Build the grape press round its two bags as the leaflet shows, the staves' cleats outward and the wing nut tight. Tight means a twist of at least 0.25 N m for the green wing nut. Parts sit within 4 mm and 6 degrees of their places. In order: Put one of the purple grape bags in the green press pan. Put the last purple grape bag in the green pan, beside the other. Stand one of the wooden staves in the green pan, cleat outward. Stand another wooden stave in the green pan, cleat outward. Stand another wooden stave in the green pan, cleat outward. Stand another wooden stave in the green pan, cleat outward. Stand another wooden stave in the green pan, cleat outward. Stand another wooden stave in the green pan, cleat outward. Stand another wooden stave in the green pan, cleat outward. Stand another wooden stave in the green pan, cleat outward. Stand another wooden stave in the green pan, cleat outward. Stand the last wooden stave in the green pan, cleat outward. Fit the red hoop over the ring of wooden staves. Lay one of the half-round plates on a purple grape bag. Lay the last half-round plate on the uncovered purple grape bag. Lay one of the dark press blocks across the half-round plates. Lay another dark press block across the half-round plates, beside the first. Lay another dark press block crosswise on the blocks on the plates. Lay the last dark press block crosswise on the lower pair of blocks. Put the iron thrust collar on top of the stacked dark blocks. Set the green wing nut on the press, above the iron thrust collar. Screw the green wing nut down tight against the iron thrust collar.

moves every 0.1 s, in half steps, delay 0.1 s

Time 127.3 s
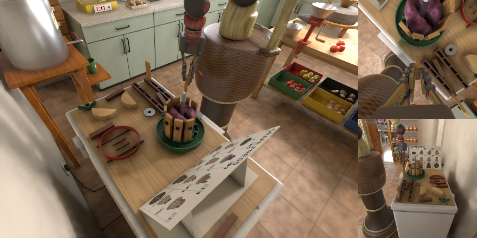C548 R519614417498600501400498500011e552456460

R589486408497538497500
R570492396497540497500
R540500387497540497500
R510506381498540496500
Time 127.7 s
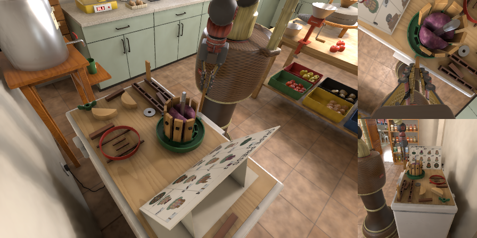C548 R535613398499600501404499527011e559456452

R478512383497536497500
R455516393497530500500
R453514421497522500500
R466508452497514500500
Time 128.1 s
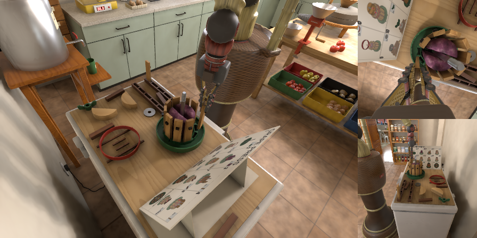C548 R531616375500600501412500548011e556463437

R481502479
hold
hold
hold
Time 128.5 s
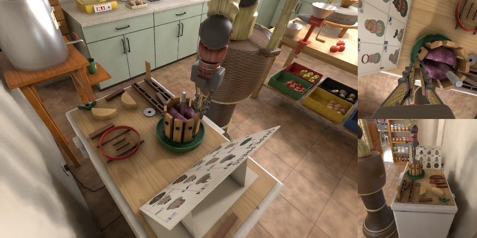C548 R527617371500600500415500552011e553467433

hold
hold
hold
hold
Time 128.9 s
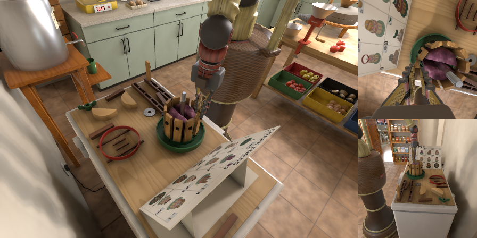C548 R527617370500600500415500552011e553467432

R500494506
hold
R500496503
hold
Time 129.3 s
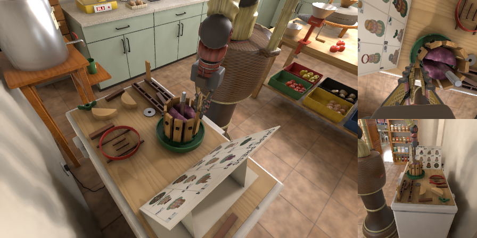C548 R527617371500600500415500552011e553467433

hold
R499508504
R496518507
R496526507499502499500
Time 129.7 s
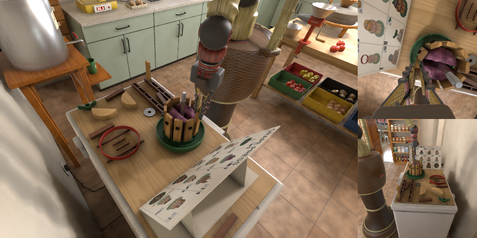C548 R527618371500600500415500552011e552467432

R497524503
R499526504
R502524504499498501515
R502514504
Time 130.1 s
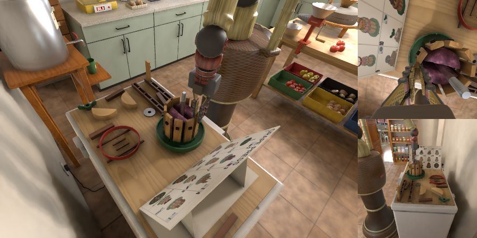C548 R526624371501600500415501553011e551470429

hold
hold
hold
hold
